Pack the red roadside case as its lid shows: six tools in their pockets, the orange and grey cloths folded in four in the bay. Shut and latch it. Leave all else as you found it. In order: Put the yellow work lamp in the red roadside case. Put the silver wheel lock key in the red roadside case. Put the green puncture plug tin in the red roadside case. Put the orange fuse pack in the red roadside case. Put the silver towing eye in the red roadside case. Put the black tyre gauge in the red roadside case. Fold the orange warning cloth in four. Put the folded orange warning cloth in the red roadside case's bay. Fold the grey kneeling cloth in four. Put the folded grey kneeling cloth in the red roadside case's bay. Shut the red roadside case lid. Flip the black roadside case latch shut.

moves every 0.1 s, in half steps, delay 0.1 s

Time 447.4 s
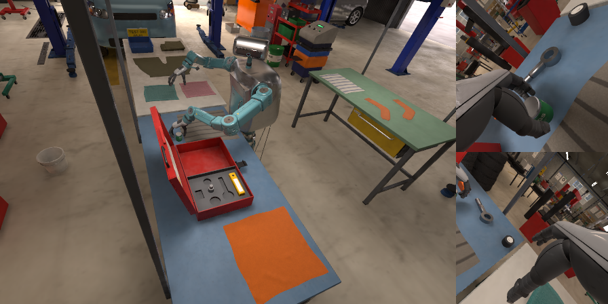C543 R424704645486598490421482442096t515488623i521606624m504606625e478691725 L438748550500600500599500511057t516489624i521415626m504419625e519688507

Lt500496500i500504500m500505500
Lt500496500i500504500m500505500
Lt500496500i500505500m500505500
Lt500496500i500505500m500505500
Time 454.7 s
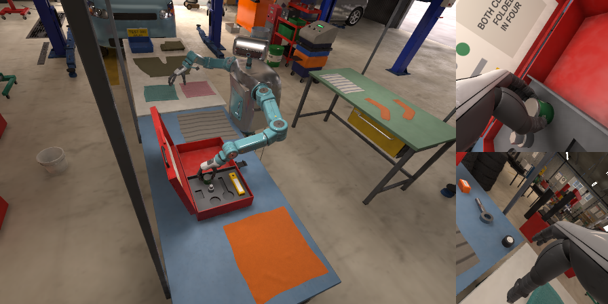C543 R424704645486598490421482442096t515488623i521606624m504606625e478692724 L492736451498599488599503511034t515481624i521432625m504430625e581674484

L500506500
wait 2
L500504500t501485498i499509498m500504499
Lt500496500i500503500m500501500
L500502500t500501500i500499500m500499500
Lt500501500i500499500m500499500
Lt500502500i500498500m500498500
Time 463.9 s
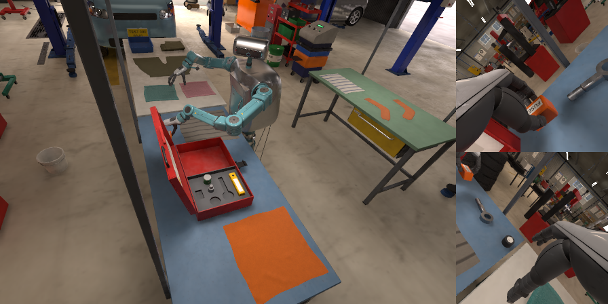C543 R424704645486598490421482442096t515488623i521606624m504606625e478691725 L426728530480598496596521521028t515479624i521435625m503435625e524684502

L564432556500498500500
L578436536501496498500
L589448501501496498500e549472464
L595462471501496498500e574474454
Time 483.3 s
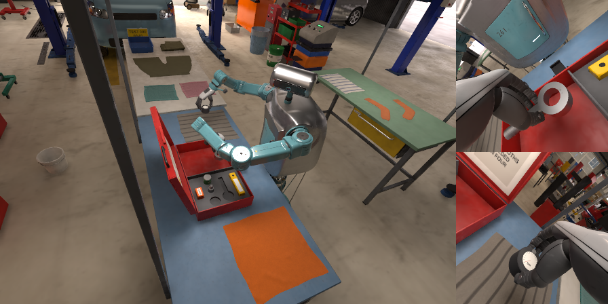C543 R481704569500600500407500462046t516512625i521573625m504573625e541692630 L505722489500600500413500451016t515471624i522441625m504440625e530681435

B491568481
B491565481
B491562482
B492558483
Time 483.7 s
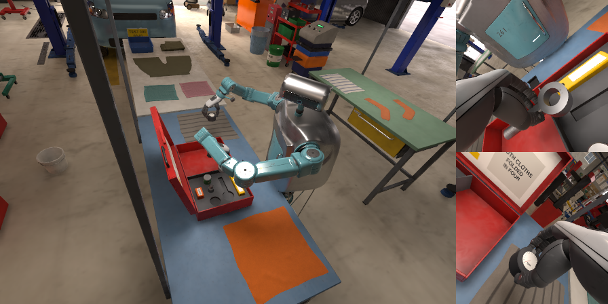C543 R492704548500600500405500468046t516512625i521573625m504573625e556692605 L511722467500600500410500456016t515471624i522441625m504440625e533681411

B492555484
B493551485
B493547486
Lt503472489 B494542488
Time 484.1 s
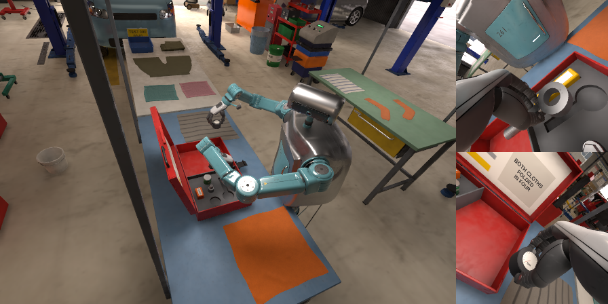C543 R500704530500600500404500472046t516512625i521573625m504573625e567692584 L515722449500600500408500461016t515471624i522441625m504440625e534681391

B494536489
B495531491
B496526493
B497520494
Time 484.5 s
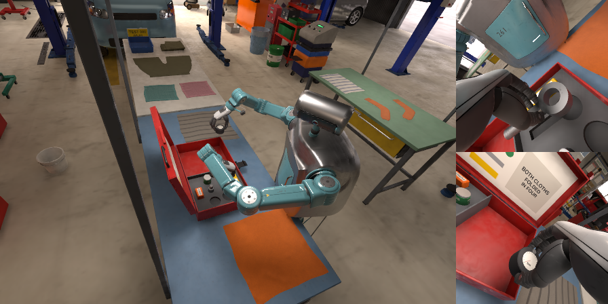C543 R505704519500600500403500475046t516512625i521573625m504573625e574692570 L517722437500600500407500463016t515471624i522441625m504440625e535681378

B498514496
B499508497
hold
hold
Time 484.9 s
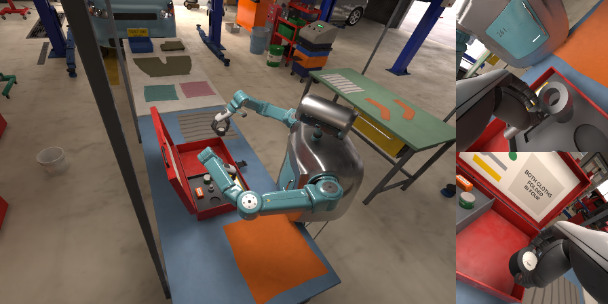C543 R507704515500600500403500476046t516512625i521573625m504573625e576692564 L518722433500600500406500465016t515471624i522441625m504440625e535681373

L501526516
L504554529499498502500
L504564524
L501552512
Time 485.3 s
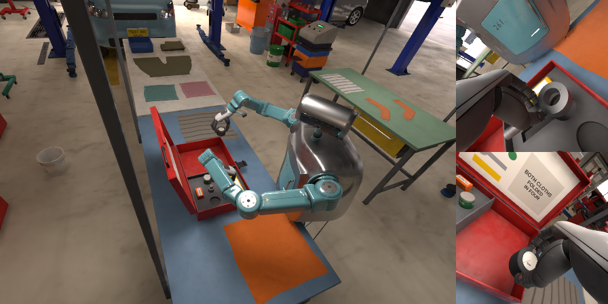C543 R507704516500600500403500476046t516512625i521573625m504573625e576692564 L518729437500600500407500464016t515471624i522441626m504440625e535684375

L502532501
hold
hold
hold
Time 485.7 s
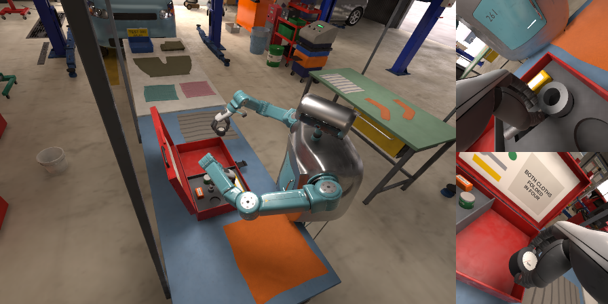C543 R507704515500600500403500476046t516512625i521573625m504573625e576692564 L518736437500600500407500464016t515471624i522441626m504439625e536688376

hold
L500496500502500501500
L503496499513498504500
L505498498522494509500
L504502495518496509500
L503504499
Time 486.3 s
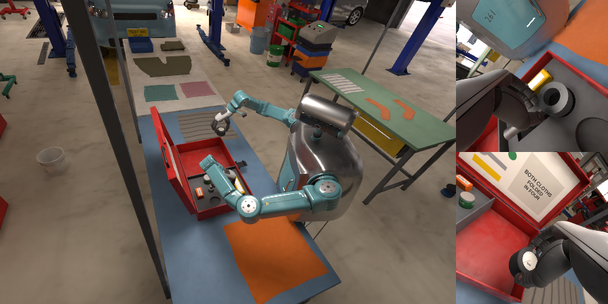C543 R507704516500600500403500476046t516512625i521573625m504573625e576692564 L519736438497600508408500462016t515471624i522441626m504439625e537689371

L502506501t504472490i498519492m501511495
L504506495
L504504491498500499500
L502504496495500497500
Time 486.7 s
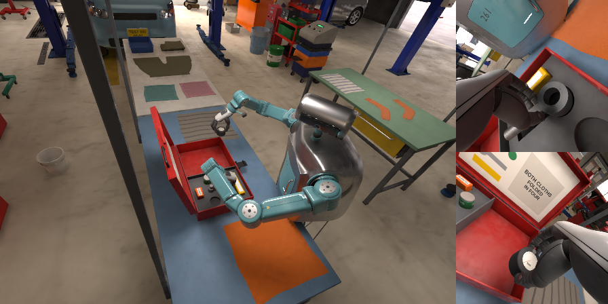C543 R507704516500600500403500476046t516512625i521573625m504573625e576692564 L519737437495599511408500462016t516471624i521441625m504440625e538691369

L499506502489500495500
L498508504487500494500e493490528
Rt501531493i498480495m502489497 L498508504487500496500e493490528
L498506504488500496500e495492524
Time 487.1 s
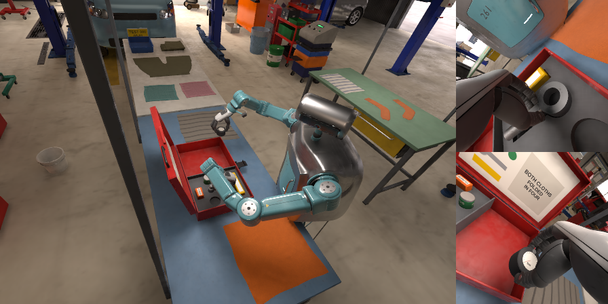C543 R507704516500600500403500476046t516512625i521573625m504573625e576692564 L519739437498600505408500462016t516471624i521441625m505440625e537690372

hold
L499498502
hold
hold
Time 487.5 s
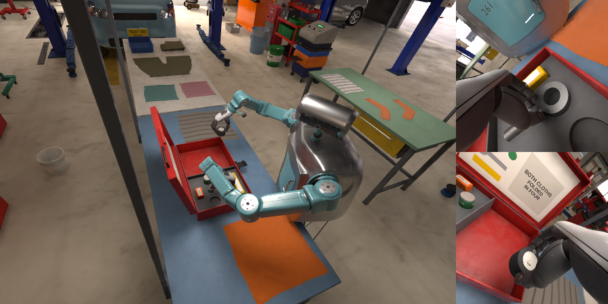C543 R507704515500600500403500476046t516512624i520574625m505573625e576692564 L519741437499600500408500462016t516471624i521441625m505440625e536690376

L502500501t502476492i499516494m500508496
Lt501490498i499507498m500504499
L500498500t500501500i500499500m500499500
Li500498500
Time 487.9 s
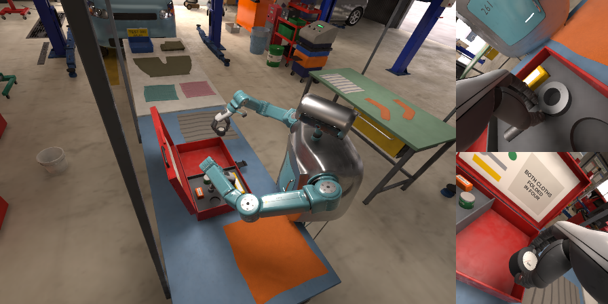C543 R507704515500600500403500476046t516512624i520574625m505573625e576692564 L519741438499600500408500462017t516473625i521441626m504440625e537690376

Lt500501500i500497500m500498500
Lt500501500i500498500m500497500
Lt500503500i500495500m500495500
Lt500508499i500489500m500490500
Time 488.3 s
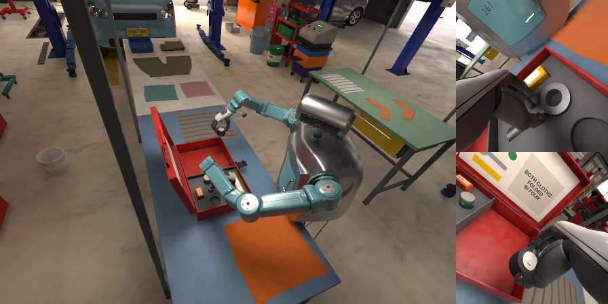C543 R507704515500600500403500476046t516512624i520574625m505573625e576692564 L519740438499600500408499462022t516475625i521438626m504437625e536690376

Lt500507500m500491500
Lt499503500m500493500
Li500497500
hold
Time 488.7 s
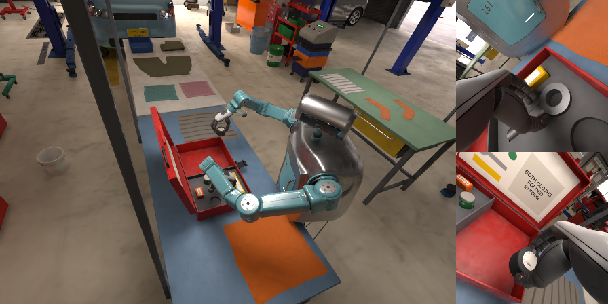C543 R507704515500600500403500476046t516512624i520574625m505573625e576692564 L519741438499600500408499462038t515481625i521427626m504427625e536690376

hold
L500496500
L500492500
L500486500
L500480500
L500470500
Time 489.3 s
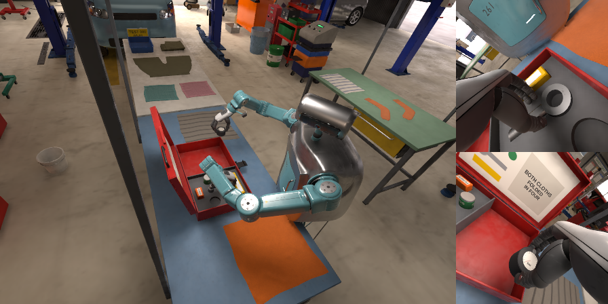C543 R507704515500600500403500476046t516512624i520574625m505573625e576692564 L519739438499600500408499461038t515480625i521427626m504427625e536689376

L500462500
L500448496
L499434493500498500500
L498442486500488500500
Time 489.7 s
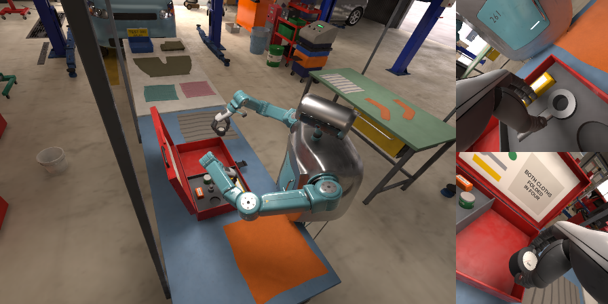C543 R507704515500600500403500476046t516512624i520574625m505573625e576692564 L519731437499600500408499461038t515480625i521427626m504427625e536686375

L495460478503476499500e502480459
L494476471503468499500
L494482468504464500500
L494488466504462500500
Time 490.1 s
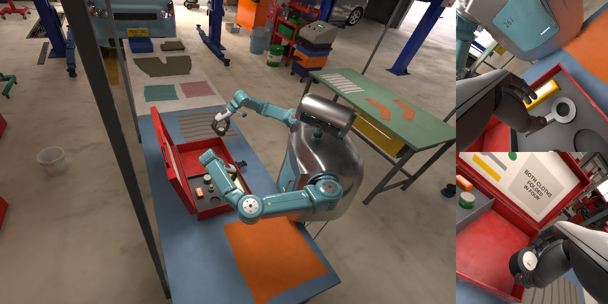C543 R507704515500600500403500476046t516512624i520574625m505573625e576692564 L518722433499600501414500449038t515480625i521427626m504427625e536682367

R499500497 L493490465504462500500
R500504469 L494490463503462499500
R500510431500502500500 L494490463503462499500
R501516402500504500500 L492492462504462500500
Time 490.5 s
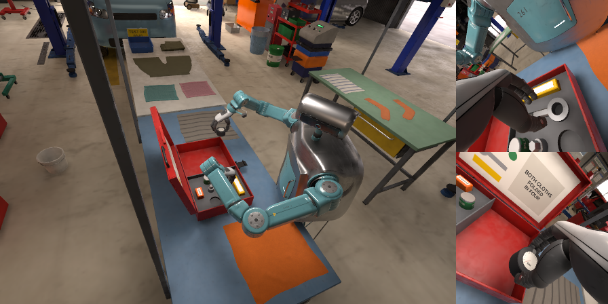C543 R507704513500600500403500476046t515512624i520574625m505573625e575693563 L516719426498600504431501427038t515480625i521427626m504427625e540683354

R500518391500506500500 L492490462504462500500
R499518388 L494490463504462500500
R499516388500504500500 L494490463504462500500e531492446
R502518387500504500500 L494490463504464500500
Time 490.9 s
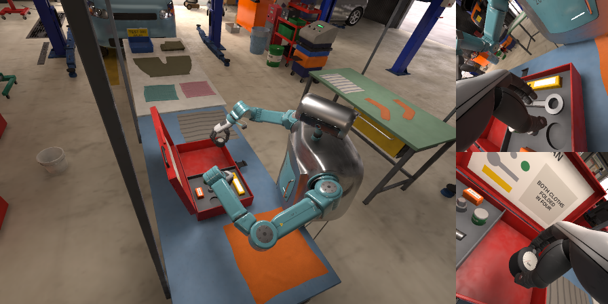C543 R506708492500600500402500479046t515512624i520574625m505573625e562698550 L515717419497600506454504411038t515480625i521427626m504427625e545683342

R502518387500504500500 L494490463504464500500
R500518386499504502500 L494490463504462500500
R499518388499504502500 L494490463502462501500
R499518388500504500500 L494490463502462501500
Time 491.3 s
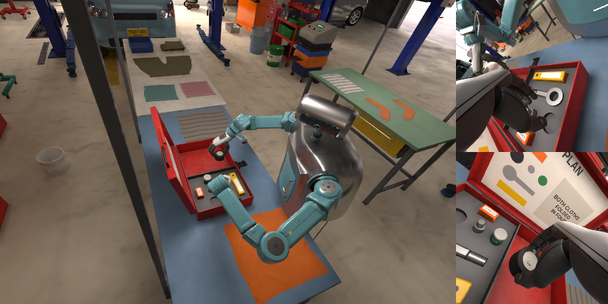C543 R506712468500600500402500483046t515512624i520574625m505573625e550701532 L513715411495600508480507402038t515480625i521427626m504427625e552682332

R501518389500504500500 L494490463504462500500
R502518387499504502500e473478415 L494490463504462500500
R502518387499504502500e470454425 L494490463504464500500
R499520388497504501500e472444426 L493490465504464500500
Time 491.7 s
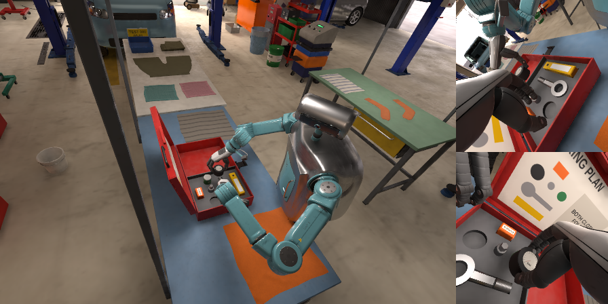C543 R505716445500600501401500486046t515512624i520574625m505573625e544700512 L511713404493599508507509401038t515480625i521427626m504427625e560680324

R499524393498504499500e484460419 L494490463504462500500
R499538411498504499500e500490428 L494490463504462502500
R500556436e507506450 L494490463502462501500
R501566467e505508480 L494490466503462499500
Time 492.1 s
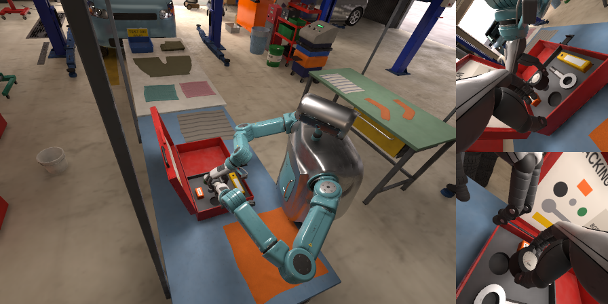C543 R505721423500600501401500489046t515512624i520574625m505573625e540693496 L509711396490599509534512407038t515480625i521427626m504427625e568678318

R499564488e504512500 L493490465504462500500
R501544498 L494490463504464500500
Rt502531494i500480495m500489497 L494490463504464502500
L493490465504462502500
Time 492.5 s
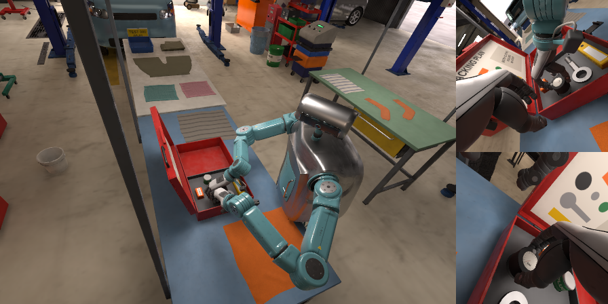C543 R505734419500600500401500489046t515512624i520574625m505573625e541695494 L508709389488599509557514419038t515480625i521427626m504427625e575675313

L493490465503462499500
L493490465503462499500
L493490465504462502500
L494490463504462502500
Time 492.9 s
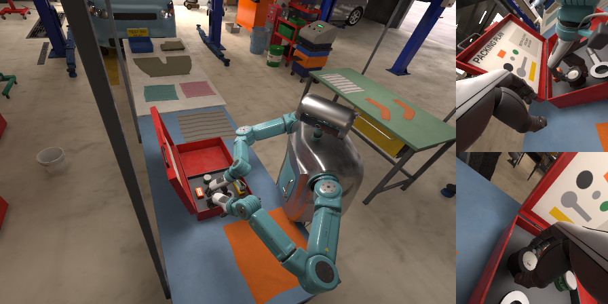C543 R505734419500600500401500489046t516512624i521573625m504573625e541695494 L506707381486599507577515438038t515480625i521427626m504427625e580674311

L494490463504462500500
L493490465504462500500
L494490466503464499500
L496492476502474501500
